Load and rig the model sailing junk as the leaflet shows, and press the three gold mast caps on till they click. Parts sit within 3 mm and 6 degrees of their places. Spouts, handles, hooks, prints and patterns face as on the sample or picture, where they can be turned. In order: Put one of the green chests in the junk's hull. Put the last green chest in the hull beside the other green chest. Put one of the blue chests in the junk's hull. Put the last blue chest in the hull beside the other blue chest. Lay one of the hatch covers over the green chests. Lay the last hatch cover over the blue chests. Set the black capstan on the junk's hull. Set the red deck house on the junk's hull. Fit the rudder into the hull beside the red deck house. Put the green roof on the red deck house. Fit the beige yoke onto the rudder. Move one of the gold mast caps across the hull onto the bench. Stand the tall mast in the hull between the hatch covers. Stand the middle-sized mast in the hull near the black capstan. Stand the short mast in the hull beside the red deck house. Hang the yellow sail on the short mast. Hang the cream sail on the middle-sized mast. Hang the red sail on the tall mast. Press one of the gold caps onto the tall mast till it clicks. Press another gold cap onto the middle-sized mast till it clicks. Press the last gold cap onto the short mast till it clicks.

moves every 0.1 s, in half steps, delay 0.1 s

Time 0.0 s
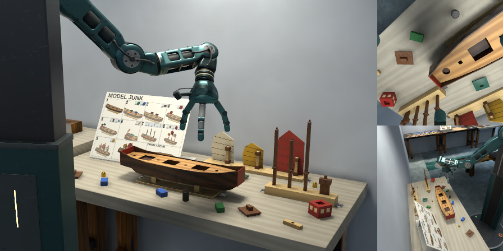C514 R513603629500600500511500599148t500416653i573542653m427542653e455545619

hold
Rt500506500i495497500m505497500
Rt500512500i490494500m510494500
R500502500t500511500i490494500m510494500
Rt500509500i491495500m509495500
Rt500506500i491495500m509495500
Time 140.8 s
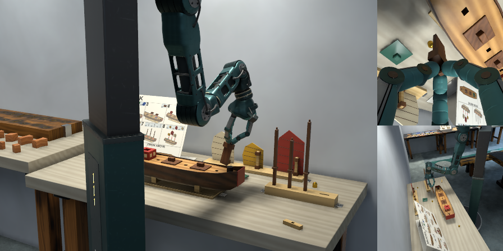C514 R538619666468594509407467516005t500490652i510506652m491505653e506584612

R500458500i491494495m511490493e500458500
R500458500i491494494m511490492e500458500
R500458500i491494494m511490492e500458500
R500462500i491494494m511490492e499458499
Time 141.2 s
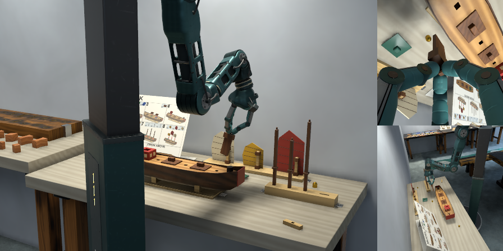C514 R538611666468594509407467516005t500490652i510506652m491505653e506575612

R500472500i491494495m511490493e497458494
R500484500i491494495m511490493
Ri491494495m511490493
Ri491494495m511490493
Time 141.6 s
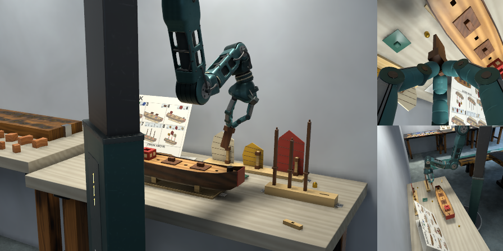C514 R538606666468594509407467516005t500490652i510506652m491505653e505567612

Ri491494495m511490493
Ri491494495m511490493
Ri491493494m511490492
R494490508t500509495i490493494m511490492
R487478521i490493494m511490492
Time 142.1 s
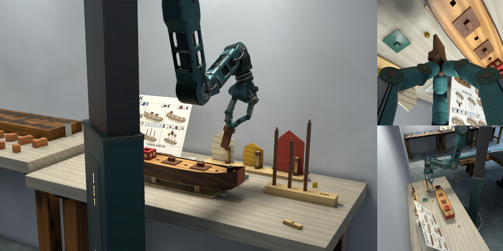C514 R538606666468594509407467516005t500490652i510506652m491505653e505567612

R475476549500498497500i490493494m512490492
R462482576501496496500i490493494m512489492
R450490592501496496500i490493494m512489492
R447496598501496496500i490493494m512490492
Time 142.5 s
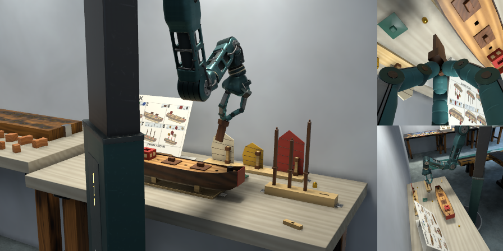C514 R532602677470595509406469514005t500490651i510506652m491505653e506566618

R446502599500496494500t500510495i489492494m512489492
R446506599502494493500i488492493m513489491
R442506595503494494500t499511494i487491492m515488490
R433508589503496494500t499512493i486491491m515487489
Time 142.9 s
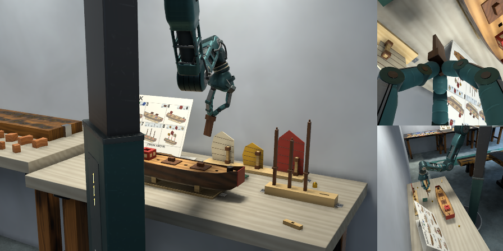C514 R521602698474596508404474511005t500490652i510506652m491505653e504561632

R422508578502496493500i486491491m515487489
R411510563502494493500i486491491m515487489
R399510539503494494500t499511494i487491492m514488490
R391510516503496494500i487491492m514488490
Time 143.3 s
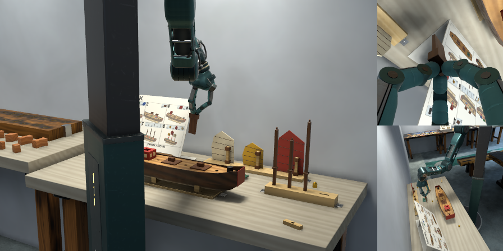C514 R504604713478597507403478507005t500490651i510506652m491505653e498555644

R391510491500496494500t500509495i491493494m511490492
R393508473500494494500t500508496i492494495m511490493
R396510458500494494500i491494495m511490493
R398510451501494496500i491494495m511490493
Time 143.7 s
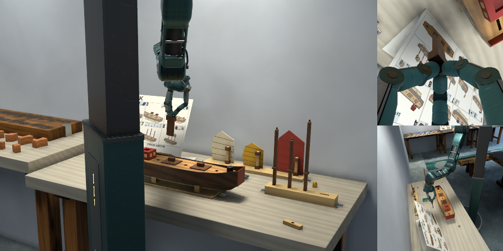C514 R481607711483598507402483503005t500490651i510506652m491505653e487555643

R401510449501496496500i491494495m511490493
R401514446499496496500i491494495m511490493
R406518449499496496500i491494495m511490493
R412526452499496496500i491494495m511490493
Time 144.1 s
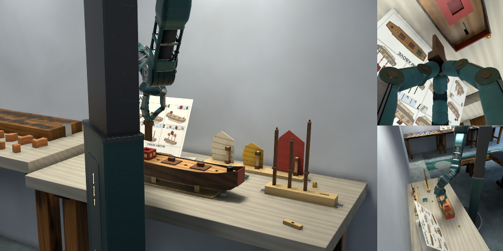C514 R460609700486599507401486500005t500490651i510506652m491505653e478558636

R433530462t499509495i490493494m512489492
R458530477500498500500i490493494m512489492
R482522490t499510495i489493494m512489492
Ri490493494m512489492
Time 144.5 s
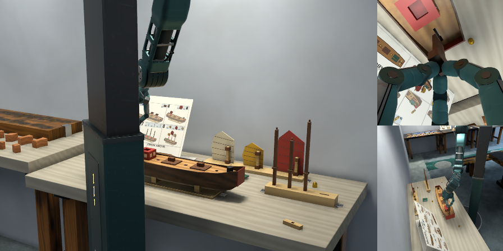C514 R448615693488599507401488498005t500490651i510506652m491505653e472558632

Ri490493493m512489491
Ri490493494m512489492
Ri490493494m512489491
R500502500499502499500i490493494m512489492
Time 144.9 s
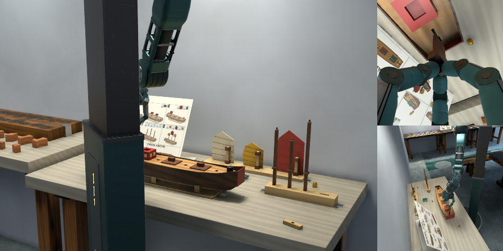C514 R448616693488599507401488498005t500490651i510506652m491505653e472558632

R501506499i490493494m512489492
R503508500499502499500i490493494m512489492
R503510500499502499500i490493494m512489492
Ri490493494m512489492
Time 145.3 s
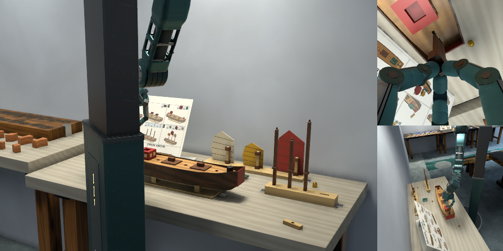C514 R448617693489599506401489500005t500490651i510506652m491505653e471558633

R500502500i490493494m512489492
Ri490493494m512489491
Ri490493494m512489491
Ri490493494m512489491
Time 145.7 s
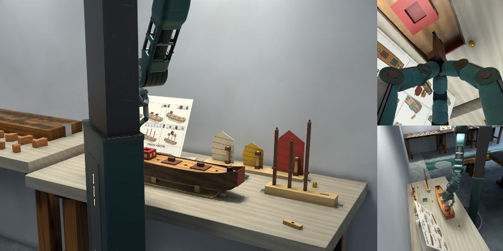C514 R448618693489599506401489500005t500490651i510506652m491505653e471557633

R501506499501502499500i490493494m512489492
R501514499i490493494m512489492
R500516497500500497500i490493494m512489492
R499514499i490493494m512489492
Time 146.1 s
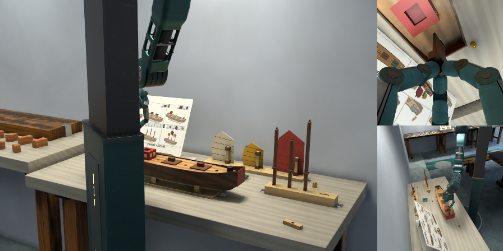C514 R448620693490599507401490501005t500490651i510506652m491505653e471558633

R499512501i490493494m512489492
R500510500i490493494m512489492
R500506500i490493494m512489492
Ri490493494m512489491
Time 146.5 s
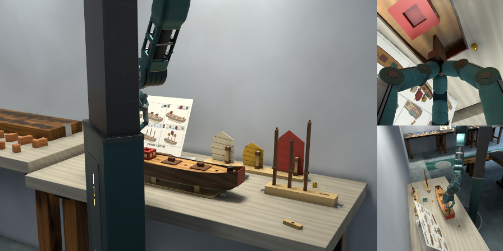C514 R448622693491599507400491501005t500490651i510506652m491505653e471557633

R500500500i490493494m512489491
Ri490493494m512489491
R500500500i490493494m512489492
R500508500i490493494m512489492
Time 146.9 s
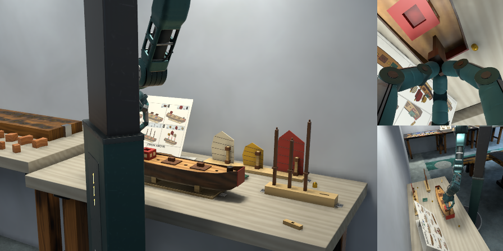C514 R448622693491599507400491501005t500490651i510506652m491505653e471557633

R500520500i490493494m512489492
R500528500i490493494m512489491
R500530500i490493494m512489491
R500532500i490493494m512489491
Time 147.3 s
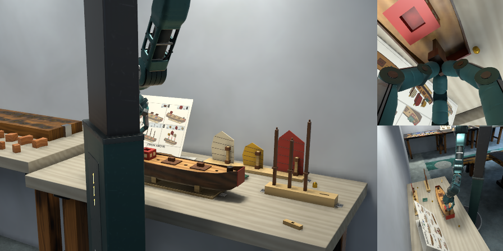C514 R448627693491599507400491501005t500490651i510506652m491505653e470557634

R500532500i490493494m512489492
R500530500i490493494m512489492
R500528500i490493494m512489492
R500524500i490493494m512489491
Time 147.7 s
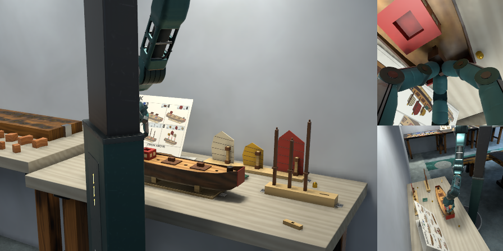C514 R448633693491599507400491501005t500490651i510506652m491505653e470556635

R500518500i490493494m512489491
R500510500i490493494m512489491
R501504499i490493494m512489492
R501502499t499511494i490492494m512488492
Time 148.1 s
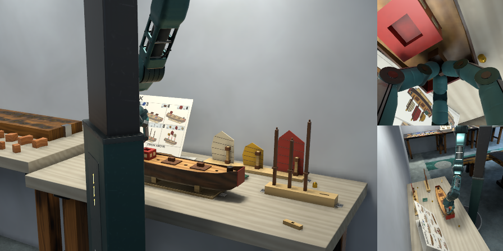C514 R448636693491599507400491501005t500490651i510506652m491505652e469555636

Ri490492493m512488491
Rt499510495i490492494m512489492
Rt500504498i495497498m506495497
Rt500499500i501500500m499500500
Rt500499500
Rt500498500i502501500m499501500
Rt500498500i502501500m499501500
Rt500495500i503502499m497502499
Rt500492501i504502500m495503499
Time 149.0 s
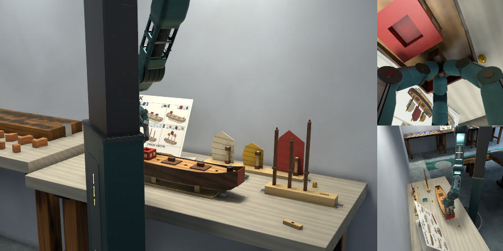C514 R448636693491599507400491501010t500489651i512507652m488507653e469555636

Rt500490502
Rt500491502
Rt500492502
Rt500493502
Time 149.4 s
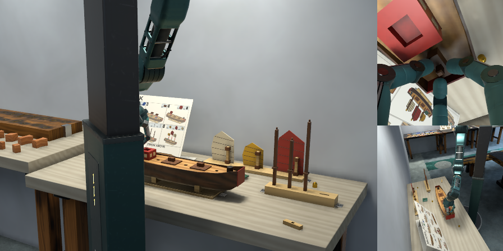C514 R448636693491599507400491501020t500481651i515509652m484509652e469555636

hold
Rt500500501
Rt500504500
Rt500505499
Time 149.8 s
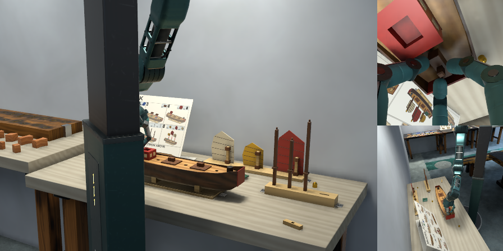C514 R448637693491599507400491501024t500477653i516509652m483510652e469555636

hold
Rt500500499i502501500m499501500
R500488500t500499500
R501474501t500498500i503502500m498501500
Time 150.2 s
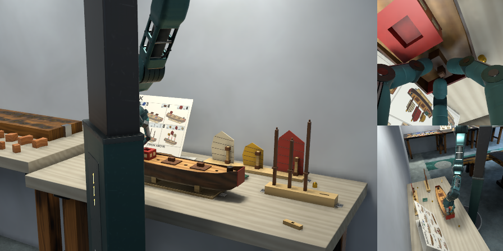C514 R448636693491599507400491501022t500480652i516509652m483510652e469555636

R524466499501494499500t500498500m498501500
R555466497500486497500
R585478496500480497500
R600492498500476497500
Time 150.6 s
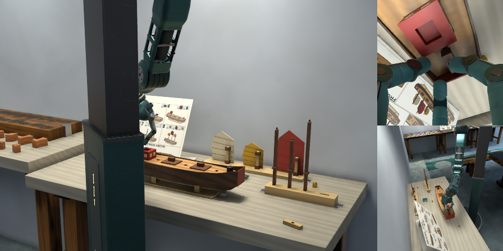C514 R455630693491599506401492494027t500478652i519511652m481511652e473559632

R609504498500474494500
R610508496500472494500
R608510496500470494500
R608512496500470494500
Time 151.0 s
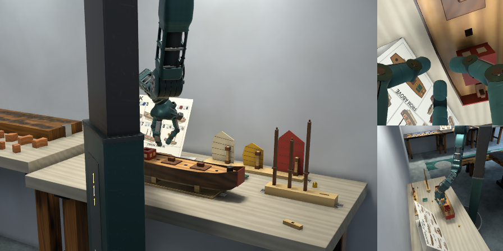C514 R478630692493600505403494475028t500478652i519511652m481511652e484564624

R608514496500470494500
R608514496500468494500
R608514496500468494500
R608514496500468494500
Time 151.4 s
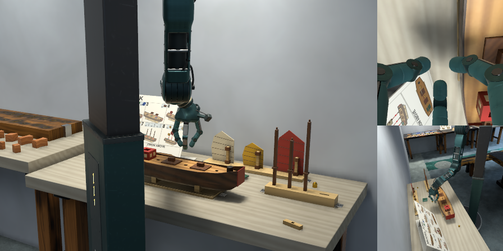C514 R500633691495600503411497454028t500478652i519511652m481511652e492567617

R609514498500470494500
R608514496500470494500
R608516496499470496500
R605520496499472496500
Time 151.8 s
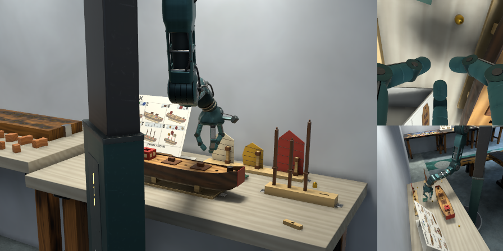C514 R523636691498600502423499436028t500478652i519511652m481511652e497567614

R602524496499476496500
R593528496499478496500
R569530497500484497500
R541530499
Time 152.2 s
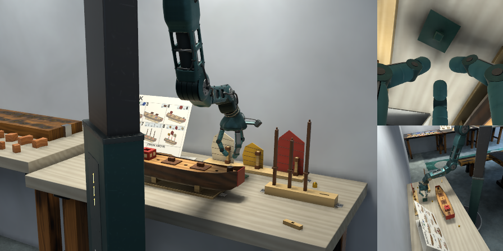C514 R543642690499600500435500424028t500478652i519511652m481511652e504566618

R518522499
hold
R500500500
hold
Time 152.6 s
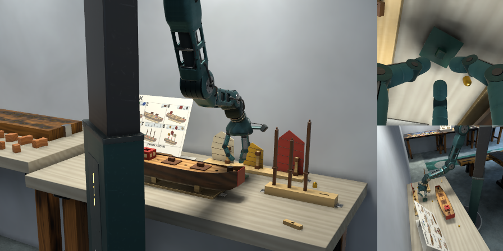C514 R547645690500600501437500423028t500478652i519511652m481511652e508565621

hold
hold
R500516500500498500500
R501534499499498499500
R503546497
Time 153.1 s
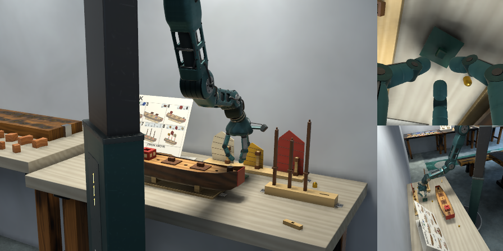C514 R547646690500600501437500422028t500478652i519511652m481511652e508565621

R501548499
R503540500
R501528501
R500514500
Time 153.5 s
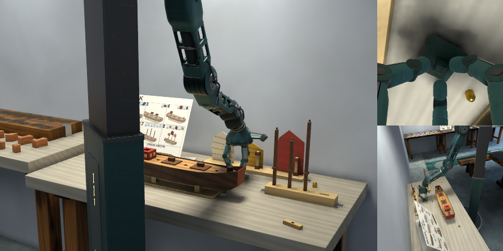C514 R547655690500600500437500422028t500478652i519511652m481511652e511562627

hold
hold
Rt500502500i498499500m502499500
Rt500504500i496498500m504498500
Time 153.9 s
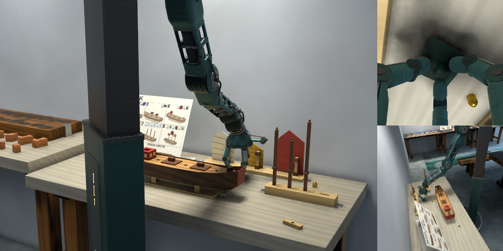C514 R547657690500600500437500422028t500478652i519511652m481511652e511561628

hold
Rt500504500i496498500m504498500
Rt500504500i496498500m504498500
Rt500504500i496498500m504498500
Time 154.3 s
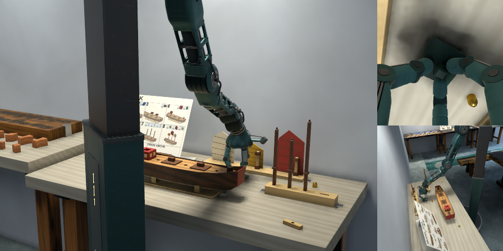C514 R548657690500600500437500422019t500482652i515509652m485509652e511561628

Rt500504500i498499500m504497500
Rt500504501i500500499m501500500
Rt500501499i496497498m504498498
Rt500505497i490494495m509495495
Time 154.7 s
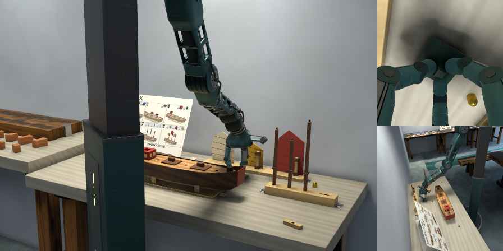C514 R547657690500600500437500422015t500486653i514508653m486508653e511561628

Rt500509494i485491492m514492491
Rt500510495m515492492
Ri486492492
Rt500508496
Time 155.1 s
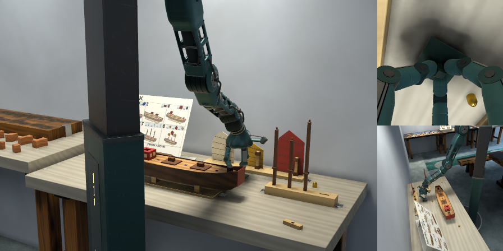C514 R547657690500600500437500422012t500487651i513507652m487507652e511561628

hold
hold
R491486503
R479470504500498500500
R452458510500496500500
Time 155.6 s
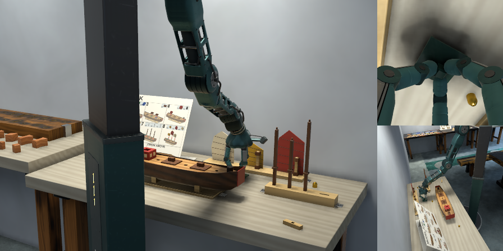C514 R547656690500600500437500422012t500487651i513507652m487507652e511562627

R426454516500496500500
R409454521500496500500
R402458522500494500500
R401460521500494500500
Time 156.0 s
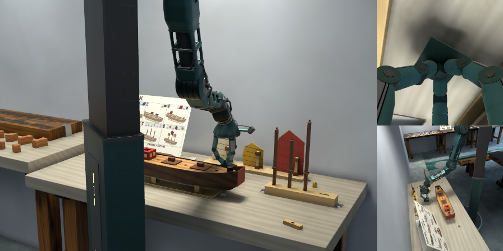C514 R533647693501600500439501421012t500487651i513507652m487507652e503565621

R398460518499494501500
R399460511499494501500
R399460505500492503500
R400460497500492503500
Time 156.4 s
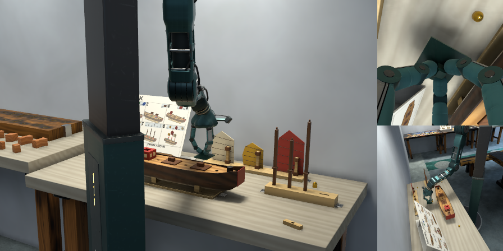C514 R512639697501600500443500418012t500487651i513507652m487507652e496567618

R398460490499494501500
R400460483500494500500i485492492m515493492
R400460477500494500500
R403462471499494501500i485493492m515493492
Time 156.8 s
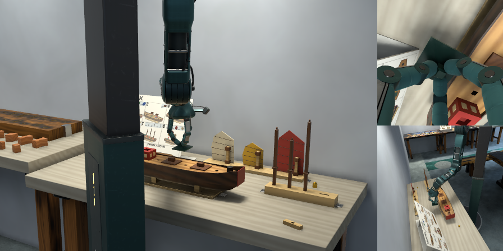C514 R491630695501600500447501415012t500487651i513507652m487507652e491567614

R403464468499494501500i485493492m515493492
R406472469499494501500i485493492m515493492
R413482470499494501500i485493492m515493492
R437500478i485493492m515493492
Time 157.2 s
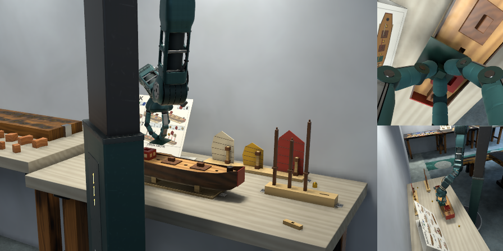C514 R471623688501600500451501413012t500487651i513507652m487507652e487568612

R462514487i485493492m515493492
R483514494i485493492m515493492
Ri485493492m515493492
Ri485493492m515493492
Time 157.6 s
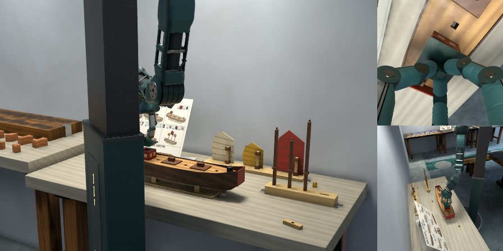C514 R462624685501600500452500412012t500487651i513507652m487507652e485568612

Ri485493492m515493492
R501502501i485493492m515493492
R503508503496500504500i485493492m515493492
R503512506490498507500i485493492m515494492
R503514506490498507500i485493492m515494491
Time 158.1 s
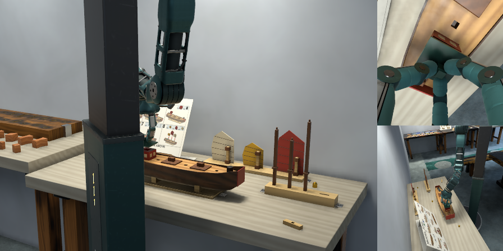C514 R462625685499600499452498412012t500487651i513507652m487507652e485567612

R503512503i485493492m515494491
R501508501499500501500i485493492m515494492
Ri485493492m515494492
Ri485493492m515494492
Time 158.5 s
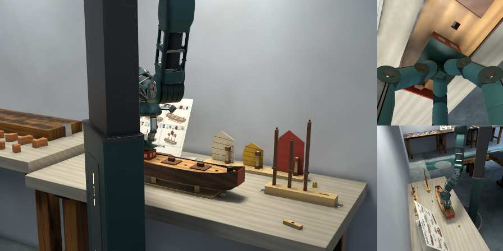C514 R462627686496600494453493412012t500487651i513507652m487507652e485567614

Ri485493492m515494492
Ri485493492m515494492
R500500497i485493492m515494492
R500502497500500497500i485493492m515494492
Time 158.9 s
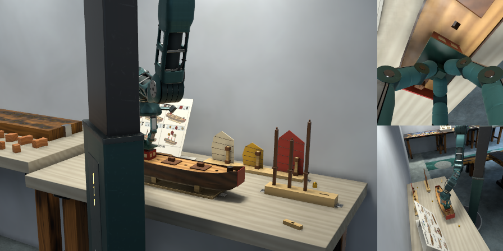C514 R462627686496600494453493412012t500487651i513507652m487507652e485567614

R499506499i485493492m515494492
R500508500i485493492m515494492
R500510500i485494492m515494492
R500512500i485494492m515494492
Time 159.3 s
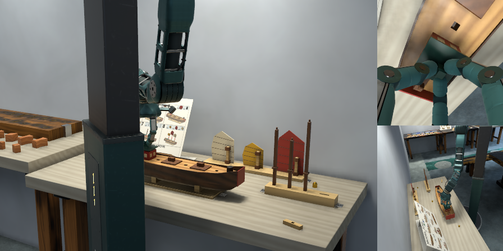C514 R462628685497600494453493412012t500487651i513507652m487507652e485567614

Rt500507497i485494492m515494492
Ri485493492m515494492
Ri485494492m515495492
Ri485494492m515495492
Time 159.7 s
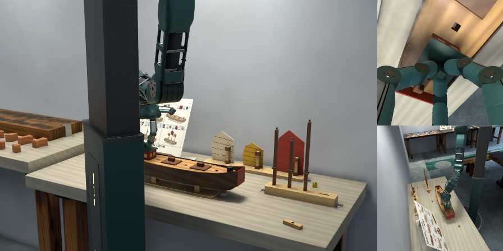C514 R462630685497600494453493412011t500488651i513507652m487507652e485567615

Rt500505497i489495494m512496494
Rt500502499i496498498m504499498
Rt500499500i501500500m499500500
Rt500499500i501501500m499501500
Rt500498500i501501500m499501500
Rt500497500i502501500m498501500
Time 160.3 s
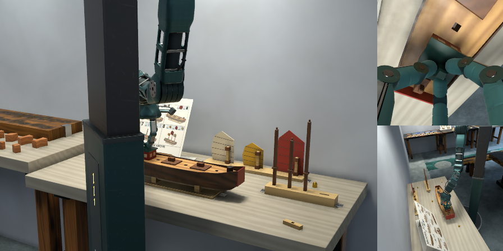C514 R462630685497600494453493412015t500486651i515509653m486508652e485567615

Rt500494500i505503500m495503500
Rt500493501i505503500m495503500
Rt500494501
hold
hold
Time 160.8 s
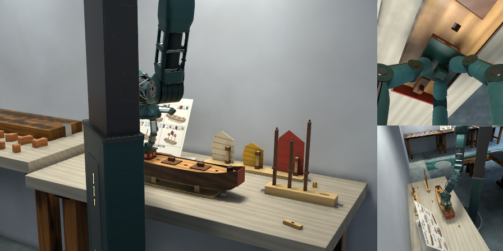C514 R462630685497600494453493412027t500479652i519511653m481511652e485567615

Rt500499500
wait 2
R500486500t500498500i502501500m498501500
R504468499500502500500t500497500m497502500
R517448492500512500500t500496500i503502500m496502500
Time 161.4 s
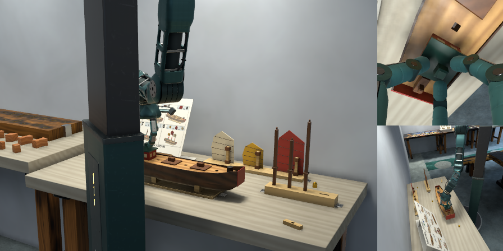C514 R462629685497600494453493412030t500477652i520512653m480512652e485567614

R536438485499524499500
R563448476500532497500
R584470469500536497500
R594490465500538497500
